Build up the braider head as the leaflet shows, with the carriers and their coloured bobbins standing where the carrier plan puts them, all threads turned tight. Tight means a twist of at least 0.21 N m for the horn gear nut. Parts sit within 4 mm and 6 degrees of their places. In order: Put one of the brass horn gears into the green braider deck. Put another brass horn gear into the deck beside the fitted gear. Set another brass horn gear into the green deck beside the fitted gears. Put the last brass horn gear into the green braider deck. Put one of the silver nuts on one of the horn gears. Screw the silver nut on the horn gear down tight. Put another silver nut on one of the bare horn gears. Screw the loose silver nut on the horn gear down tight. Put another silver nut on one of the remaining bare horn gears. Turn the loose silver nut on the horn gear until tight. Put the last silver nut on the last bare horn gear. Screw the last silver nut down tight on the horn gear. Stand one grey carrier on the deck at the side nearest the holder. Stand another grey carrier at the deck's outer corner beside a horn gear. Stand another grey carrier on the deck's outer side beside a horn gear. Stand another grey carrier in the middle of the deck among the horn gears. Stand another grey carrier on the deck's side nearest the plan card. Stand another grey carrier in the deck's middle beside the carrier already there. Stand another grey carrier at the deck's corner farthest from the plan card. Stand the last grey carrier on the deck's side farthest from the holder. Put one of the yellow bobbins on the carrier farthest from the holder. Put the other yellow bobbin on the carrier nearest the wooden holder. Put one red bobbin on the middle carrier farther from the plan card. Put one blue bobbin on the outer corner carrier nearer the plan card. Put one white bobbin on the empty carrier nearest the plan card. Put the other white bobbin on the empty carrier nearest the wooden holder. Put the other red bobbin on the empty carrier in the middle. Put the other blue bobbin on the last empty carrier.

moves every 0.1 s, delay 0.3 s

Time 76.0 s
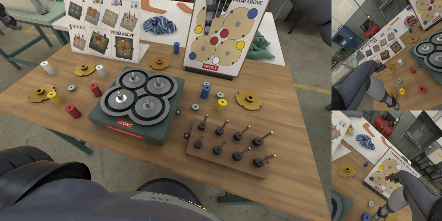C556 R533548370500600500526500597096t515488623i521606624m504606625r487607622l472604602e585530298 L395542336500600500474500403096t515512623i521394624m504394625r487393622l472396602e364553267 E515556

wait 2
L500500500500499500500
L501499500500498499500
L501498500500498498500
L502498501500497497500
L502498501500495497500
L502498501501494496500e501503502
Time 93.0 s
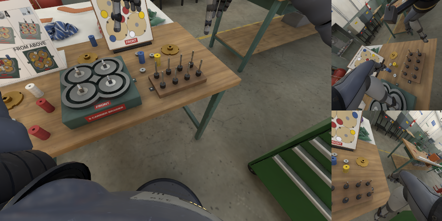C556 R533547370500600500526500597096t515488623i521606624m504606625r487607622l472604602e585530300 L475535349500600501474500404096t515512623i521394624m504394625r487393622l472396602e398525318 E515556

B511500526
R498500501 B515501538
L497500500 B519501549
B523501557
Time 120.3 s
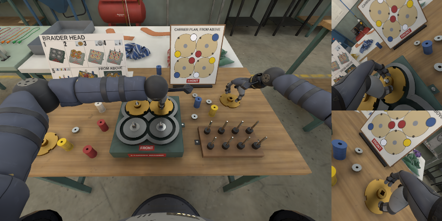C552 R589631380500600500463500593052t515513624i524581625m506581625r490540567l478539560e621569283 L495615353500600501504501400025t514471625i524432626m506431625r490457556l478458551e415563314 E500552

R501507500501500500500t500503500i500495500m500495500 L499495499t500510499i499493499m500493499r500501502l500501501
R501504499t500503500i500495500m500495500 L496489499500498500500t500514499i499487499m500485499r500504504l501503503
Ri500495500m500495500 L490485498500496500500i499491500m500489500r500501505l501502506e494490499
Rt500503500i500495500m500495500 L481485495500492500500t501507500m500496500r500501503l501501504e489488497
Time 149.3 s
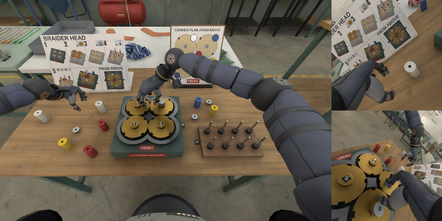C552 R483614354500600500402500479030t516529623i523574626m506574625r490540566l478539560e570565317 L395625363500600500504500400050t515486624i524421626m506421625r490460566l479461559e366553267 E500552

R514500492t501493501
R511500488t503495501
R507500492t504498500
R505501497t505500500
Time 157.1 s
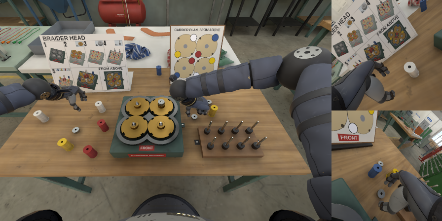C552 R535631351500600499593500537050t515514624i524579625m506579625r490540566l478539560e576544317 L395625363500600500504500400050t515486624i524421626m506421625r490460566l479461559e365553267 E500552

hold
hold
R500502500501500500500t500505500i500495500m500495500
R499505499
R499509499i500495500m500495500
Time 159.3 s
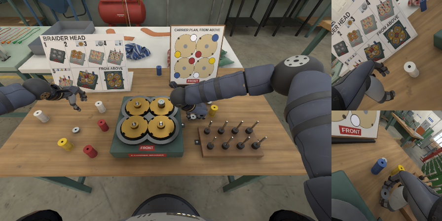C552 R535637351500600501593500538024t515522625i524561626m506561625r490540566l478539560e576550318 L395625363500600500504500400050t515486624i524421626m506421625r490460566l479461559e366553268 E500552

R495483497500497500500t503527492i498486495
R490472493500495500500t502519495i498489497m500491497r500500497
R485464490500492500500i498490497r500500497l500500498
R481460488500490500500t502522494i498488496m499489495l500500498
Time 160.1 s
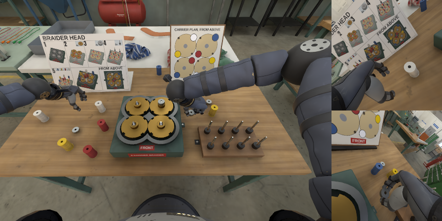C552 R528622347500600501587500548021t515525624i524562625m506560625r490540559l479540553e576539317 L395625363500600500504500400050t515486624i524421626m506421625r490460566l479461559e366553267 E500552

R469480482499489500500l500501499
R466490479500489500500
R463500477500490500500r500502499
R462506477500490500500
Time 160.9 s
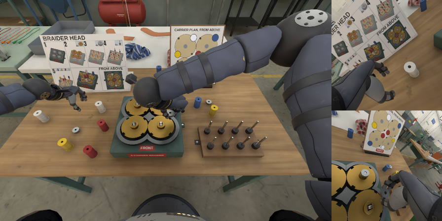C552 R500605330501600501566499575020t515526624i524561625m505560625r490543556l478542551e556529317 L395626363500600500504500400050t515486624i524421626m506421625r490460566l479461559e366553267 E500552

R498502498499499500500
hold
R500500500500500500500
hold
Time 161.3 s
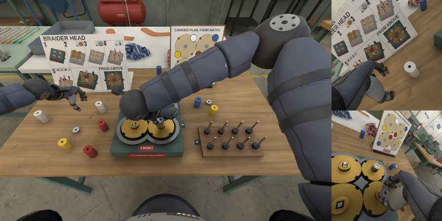C552 R494608327500600501562499579020t515526624i524561625m505560625r490543556l478542551e552530318 L395626363500600500504500400050t515486624i524421626m506421625r490460566l479461559e366553267 E500552

hold
R501500500
hold
R502501501
R502502501501500499500
R502502501
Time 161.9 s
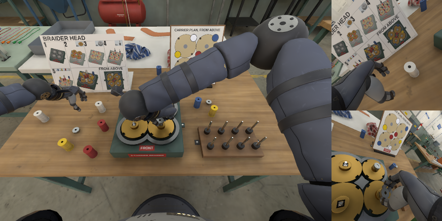C552 R494608327500600500561500579020t515526624i524561625m505560625r490543556l478542551e552531318 L395626363500600500504500400050t515486624i524421626m506421625r490460566l479461559e366553267 E500552

R502502501500500499500
R502503501500500499500
R501504500
R501505500
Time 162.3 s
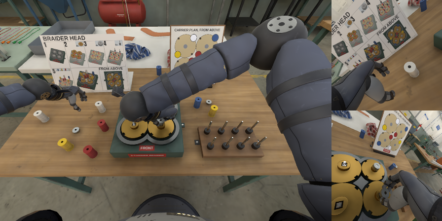C552 R495609327501600501561498579020t515526624i524561625m505560625r490543556l478542551e552531318 L395626363500600500504500400050t515486624i524421626m506421625r490460566l479461559e366553267 E500552

R501507500
R501505501t502527491i497485494
R501503501
hold
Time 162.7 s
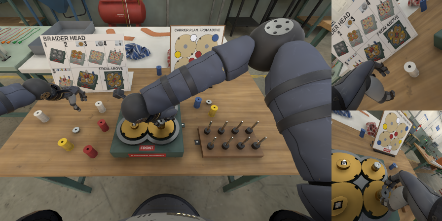C552 R495611327502600501561498579020t515525624i524561625m505559625r490543556l478542551e551532318 L395626363500600500504500400050t515486624i524421626m506421625r490460566l479461559e366553268 E500552

hold
Rt502521494i498489496m500492496
Rt501507499i499496499m500497499
Rt500499500i500501500m500501500
R501503500t500498500i500502500m500502500
Rt500498500i500504500m500504500
Rt500497499i500505500m500505500
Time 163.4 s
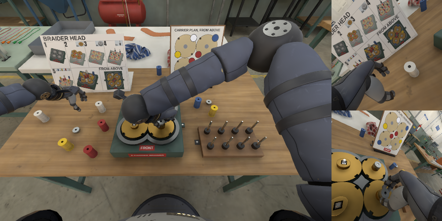C552 R495612328502600501561498579021t515524624i524561625m505559625r490543556l478542551e551533318 L395626363500600500504500400050t515486624i524421626m506421625r490460566l479461559e366553268 E500552

Rt500492499i500512500m500514500r500498504l500499504
Rt501493500r500499503l500499503
Rt501498500m501510500r500498507l501498506
Rt500502501m501504501r500500504l500499503
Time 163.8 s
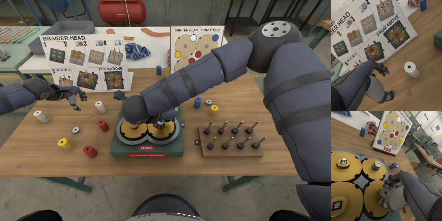C552 R495612327502600501561498579029t514520624i524566625m505563625r490543556l478542551e551533318 L395626363500600500504500400050t515486624i524421626m506421625r490460566l479461559e366553267 E500552

Rr500500504
Rr500500502l500500502
Rt500501500r500500502
hold
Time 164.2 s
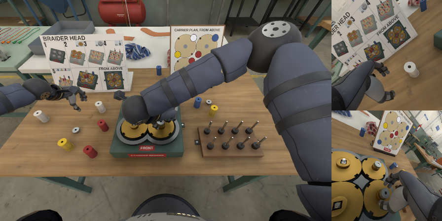C552 R495612327502600501561498579043t515517624i524575625m506575625r490541562l478540556e551533318 L395626363500600500504500400050t515486624i524421626m506421625r490460566l479461559e366553267 E500552

R499500499r500500502l501500502
R497500498499500501500r500499501
R496500498499500502500r500499501
hold
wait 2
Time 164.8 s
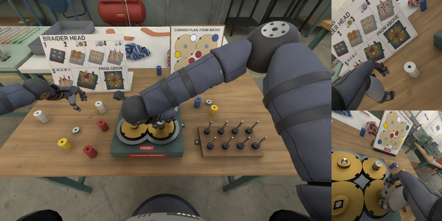C552 R495612327501600501561499579042t515518625i524575625m506575626r490541566l479539559e551533318 L395626363500600500504500400050t515486624i524421626m506421625r490460566l479461559e366553267 E500552

Rt500505500i500496501m500494500
hold
Rt500505500i500495500m500494500
Rt500505500i499493500m500494500
Rt500504500i500493500m500494500
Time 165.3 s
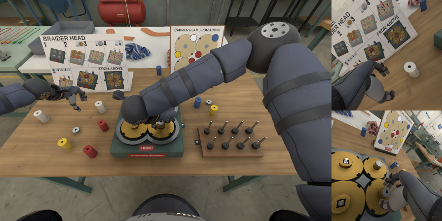C552 R494612327500600500561500579038t515520625i524573626m506573626r490540566l479539559e551533318 L395626363500600500504500400050t515486624i524421626m506421625r490460566l479461559e366553267 E500552

Rt500505500i500494500m500494500
Rt500505500i500493500m500499500
Rt500501500i500497499m500498499
Rt501511497i499493498m500493497r500500499l500500499
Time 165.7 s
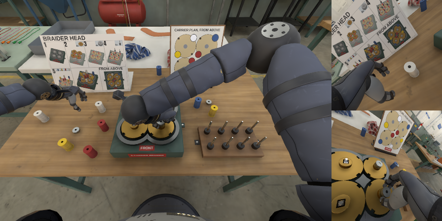C552 R494612327500600500561500579025t515526625i524566626m506566626r490540566l479539559e551533318 L395626363500600500504500400050t515486624i524421626m506421625r490460566l479461559e366553267 E500552

Rt502519494i498490496m500489495r500500497l500500497
Rt502521493i498488496m499488495
Rt502518494i498489496m499490496r500500497
Ri498490497r500500497l501501498
Rl501501498
Rr500500497l501501498
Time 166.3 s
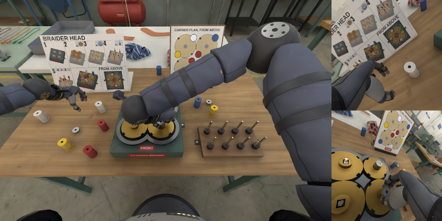C552 R494613327500600500561500579021t515528624i524564625m506565625r490540562l479539557e551533318 L395626363500600500504500400050t515486624i524421626m506421625r490460566l479461559e366553267 E500552

R500500499r500500497l500500498
R500500499500508500500
R500500499500523500500t502517495r500501497l500500498e491515502
R500500499500533500500t502518494i498489496m500490496l500501498e492533504
R500500499500536500500
R500500499500530500500t502521493i498487496m500488495r499501499l500501499
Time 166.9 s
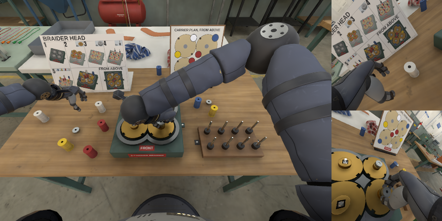C552 R494613327500600500569500573021t515528624i524564626m506565625r490540559l479540553e549536319 L395626363500600500504500400050t515486624i524421626m506421625r490460566l479461559e365553267 E500552

R500500499500519500500t503524492i497486496m500487495l500501499
R500499499500511500500t502522493i497487496m500488495r499501499
R500499499500509500500t502518495i498489497m500490497r500501499
R496501496499506500500t502521494i498487496m500489496e486475496
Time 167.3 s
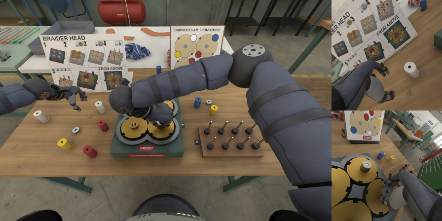C552 R494613326500600500593500537020t515529624i524564625m506564625r490541557l478541552e546545319 L395626363500600500504500400050t515486624i524421626m506421625r490460566l479461559e366553267 E500552

R497501496499507500500t502524492i498486495m500488495e470432485
R500500498500510500500i497484494m500486494r500501500e466427477
R500499500501511500500e473453479
R500499500500507501500e484477487
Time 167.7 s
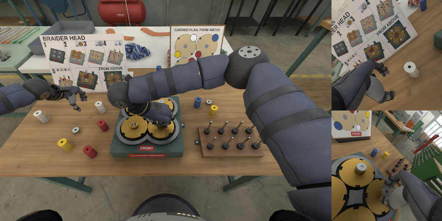C552 R493613326501600500597500523020t515529624i525565626m506565625r490542556l478542551e543542318 L395626363500600500504500400050t515486624i524421626m506421625r490460566l479461559e365553267 E500552

R501499500500503501500
hold
hold
Rt502516495i497490497m499491497
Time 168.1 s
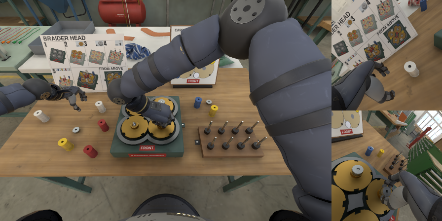C552 R494613327500600500600500509020t515529624i525564625m507565625r490543556l478542551e532520311 L395626363500600500504500400050t515486624i524421626m506421625r490460566l479461559e366553267 E500552

Rt501508498i499495499m500495499
Rt500499500i501500500m501500500
Rt500499500i500501500m500501500
Rt500498500i500502500m500503500
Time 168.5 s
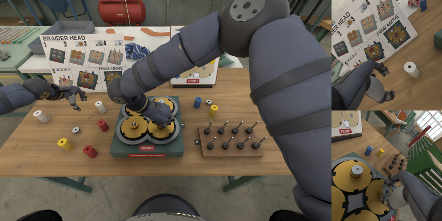C552 R494613327500600501600500509020t515529624i525564625m507565625r490543556l478542551e532520311 L395626363500600500504500400050t515486624i524421626m506421625r490460566l479461559e366553267 E500552

Rt500497500i499503500m500504500
Rt500492500i499509500m500509500r500498502l500499502
Rt500493500i499509499r500499504
R500500500i499506499m499504499r500498507l501498506
Ri499501500m500501500l500499503
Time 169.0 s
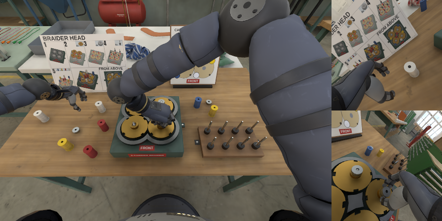C552 R494612327500600500600500509028t515525624i525568626m507569626r490543556l478542551e532520311 L395626363500600500504500400050t515486624i524421626m506421625r490460566l479461559e366553267 E500552

Rr500500504l501497504
Rr500500502l501499503
Rr500500502l501499503
R502500500
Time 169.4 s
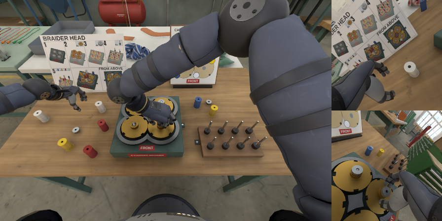C552 R494612327500600501600500509040t515519624i524575625m506575625r490541563l478540556e531520311 L395626363500600500504500400050t515486624i524421626m506421625r490460566l479461559e366553267 E500552

R504500501r500500502l500500501
R507499501r500499501
R511499501
R511500505500496500500e512499503
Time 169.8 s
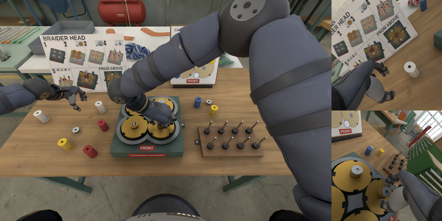C552 R494613327500600501600500509040t515519624i523574626m507575626r490541565l479539559e532520311 L395626363500600500504500400050t515486624i524421626m506421625r490460566l479461559e366553267 E500552

R507500511500489500500t500502500e514506506
R507500514500485499500t501506500e517510508
R510501513500484499500t502509500e519510508
R513501509500484500500t501511500e522508507
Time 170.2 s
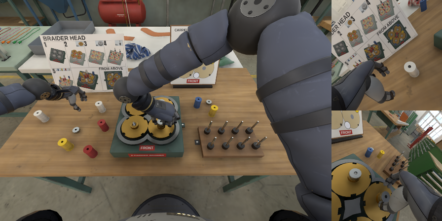C552 R498612328500600501599500514046t514513624i523574626m507575626r490540566l479539559e535519312 L395626363500600500504500400050t515486624i524421626m506421625r490460566l479461559e366553268 E500552

R514501503500484500500t499513499e523507506
R511501497500484499500t496512499e519502503
R507501493500484499500t495508499e513499501
R502501490500483500500t494503499e511500501
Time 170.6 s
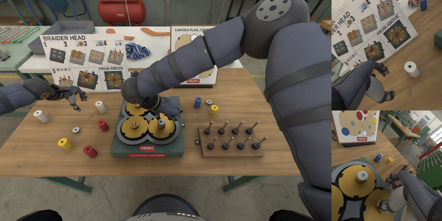C552 R502613333500600500593500536043t518517625i523574626m507575626r490540566l479539559e544523314 L395626363500600500504500400050t515486624i524421626m506421625r490460566l479461559e366553267 E500552

R497501489500483500500t494498500e510504502
R492501490500483500500t495494500e505506502
R487501493500483500500t496490501
R484501497500484500500t499487502
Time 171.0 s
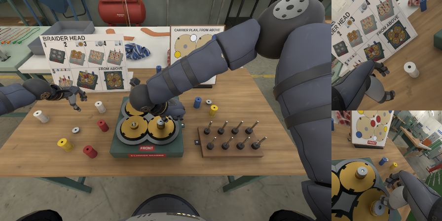C552 R504613331500600501582500558029t516530623i523574626m507575626r490540566l479539559e550523315 L395626363500600500504500400050t515486624i524421626m506421625r490460566l479461559e366553267 E500552

R482501502500484500500t503486502e496504501
R482500507500484500500t507487502e501510503
R484500512500484500500t511491501e504510503
R490500515500484500500t513498501
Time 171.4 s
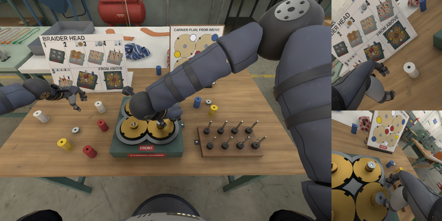C552 R498613329500600500563500578037t505522623i523574626m507575626r490540566l479539559e551525316 L395625363500600500504500400050t515486624i524421626m506421625r490460566l479461559e365553268 E500552

R496500516501484500500t511504501
R501500514501484500500t508508500
R505500511500484500500t503511500
R508500507500484500500t499513499e526507501
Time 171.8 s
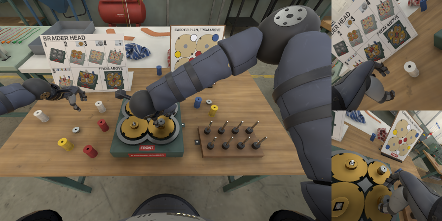C552 R494613333500600500545500589052t515508624i523574626m507575626r490540566l479539559e553527317 L395625363500600500504500400050t515486624i524421626m506421625r490460566l479461559e366553267 E500552

R510500503500484500500t496513499e530510501
R511501498500484500500t491512499e525503498 L501500500500500500500
R510502492500484500500t487506500e521498497
R506502487500483500500t485499501e516499497 L502498499
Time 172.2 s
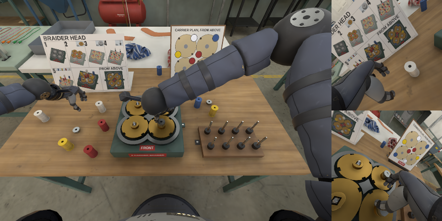C552 R496613337500600500522500598044t528515624i523574626m507575626r490540566l479539559e561528317 L395626363500600500504500400050t515486624i524421626m506421625r490460566l479461559e366553268 E500552

R499503484500482500500t486491502e511499498
R492503484500483500500t489485502e504500499
R487503485500483500500t495481503e500500500
R483502490500483500500t501481503e497499500
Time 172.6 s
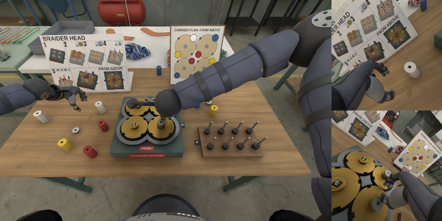C552 R497612335500600501499499600024t517536621i523574626m507575626r490540566l479539559e569528316 L395626363500600500504500400050t515486624i524421626m506421625r490460566l479461559e365553267 E500552

R480501495500483500500t507485502
R481500501500484500500t512493502 L498500499
R483499506500484500500t514500501
R489499510500484500500t513507501 L500501501
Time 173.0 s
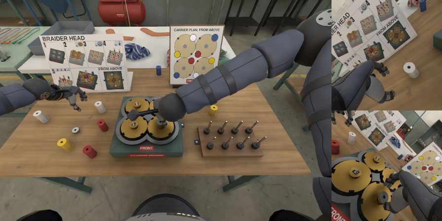C552 R492613331500600501474500597044t502515623i523574626m507575626r490540566l479539559e570527315 L395625363500600500504500400050t515486624i524421626m506421625r490460566l479461559e365553267 E500552

R494500512500484501500t509513500
R500500512501484501500t504516500e511497497
R505500510501484500500t498518499
R509500507501484500500t495518499
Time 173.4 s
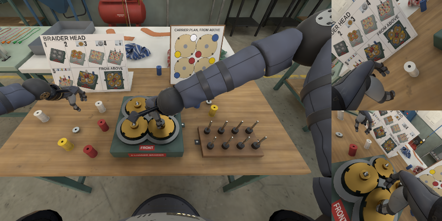C552 R487613333501600500451500587055t519504625i523574626m507575626r490540566l479539559e571527316 L395625363501600500504500400050t515486624i524421626m506421625r490460566l479461559e366553268 E500552

R512501504501484500500t490515499
R513502500500484500500t487508499
R513502493500483500500t485498501
R509503486500483500500t485489502
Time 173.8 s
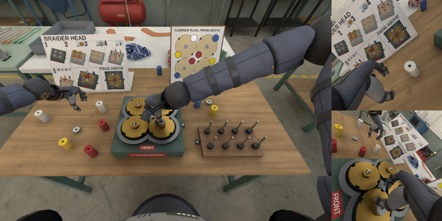C552 R488613335500600501432499574035t531525623i523574626m507575626r490540566l479539559e576526314 L395626363501600500504500400050t515486624i524421626m506421625r490460566l479461559e366553268 E500552

R504504482500483500500t485482504e499489496 L502498499
R498504480499483499500t491476505e491487498 L501498499
R493504480499483499500t497470506e488491500
R490504483499484500500t506470505e486495501
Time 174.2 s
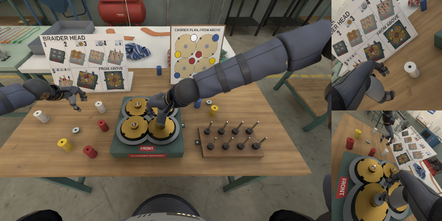C552 R491613331499600501415499553018t510542618i523574626m507575626r490540566l479539559e579521311 L395626363501600500504500400050t515486624i524421626m506421625r490460566l479461559e366553267 E500552

R488504485499484500500t514474504e483495502
R487502490499484500500t522485503e486500503
R486500498500485501500t522500503
R487500503500486501500t521510502 L497501499
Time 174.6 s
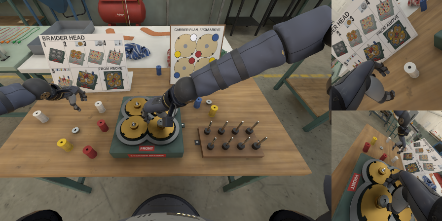C552 R488613327501600501406500533047t493512621i523574626m507575626r490540566l479539559e574516310 L395626363500600500504500400050t515486624i524421626m506421625r490460566l479461559e365553267 E500552

R490500507499485501500t515518501
R495500509499484501500t506524500
R501500510500484501500t497527500
R505500508501483501500t489529500
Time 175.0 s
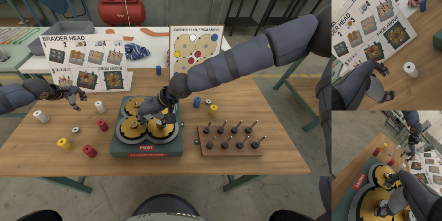C552 R484613327501600501401501511064t523495624i523574626m507575626r490540566l479539559e573521313 L394625363500600500504500400050t515486624i524421626m506421625r490460566l479461559e365553268 E500552

R508500505501483502500t487528499e512523500 L500502502
R508500502500483501500t485526498
R507501497500483501500t481523498 L499502502
R504501496500485501500t480518498
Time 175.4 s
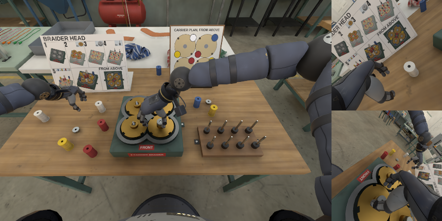C552 R487613328501600501401501488050t536510623i523574626m507575626r490540566l479539559e580536316 L394625363500600501504501400050t515486624i524421626m506421625r490460566l479461559e365553268 E500552

R500500499t480514498
R498501502t481510498
Rt480509498
Rt480507498
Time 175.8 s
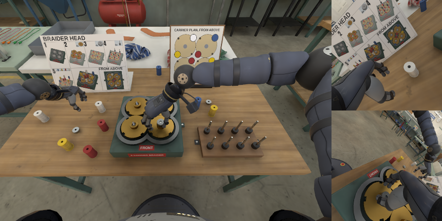C552 R491614325500600500406500467034t528525623i523574626m507575626r490540566l479539559e584542315 L394625363500600500504500400050t515486624i524421626m506421625r490460566l479461559e365553268 E500552

R496501504t478506497
R497500499t477505497
R496500495t477505497
R491500493t479505497
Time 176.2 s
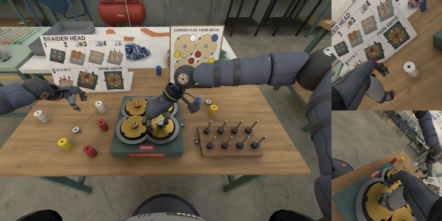C552 R491614324501600500406500467034t523525624i523574626m507575626r490540566l479539559e585543315 L394625363500600501504501400050t515486624i524421626m506421625r490460566l479461559e365553268 E500552

R485500495t482505497e488495504
R481500499
R480500504t487513496
R480500510t488519496
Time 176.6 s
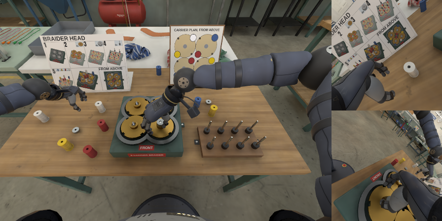C552 R490614320501600500406500467042t512517624i523574626m507575626r490540566l479539559e585542314 L394625363500600500504500400050t515486624i524421626m506421625r490460566l479461559e365553268 E500552

R482500516t488524496
R486500520t485530495
R491500522t481533495
R496500523t477534494
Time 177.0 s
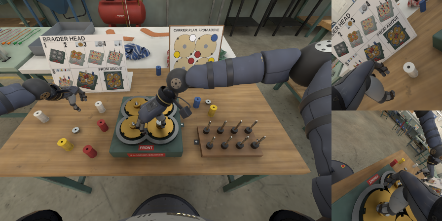C552 R485614321501600499405501468056t518504625i523574626m507575626r490540566l479539559e579541316 L394625363500600501504501400050t515486624i524421626m506421625r490460566l479461559e364553268 E500552

R501501522t474535493
R505501518t473533492
R506501514t473529492e509501497
R505501507e508499497
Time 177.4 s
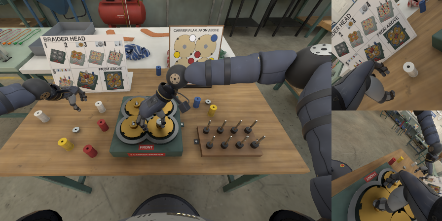C552 R487614326502600499405501469044t531515624i523574626m507575626r490540566l479539559e580543317 L394625363500600501504501400050t515486624i524421626m506421625r490460566l479461559e364553269 E500552

R502500501t473518494
R498500496t474514494
R493500494t476511495
R487500493t478510495
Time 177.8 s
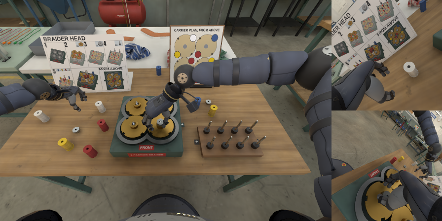C552 R492614325501600499405501468031t525529623i523574626m507575626r490540566l479539559e584542315 L394625363500600501504501400050t515486624i524421626m506421625r490460566l479461559e365553268 E500552

R482500495t482510495
R479500499t484512495
R477500504t486517494
R478500510t487522494
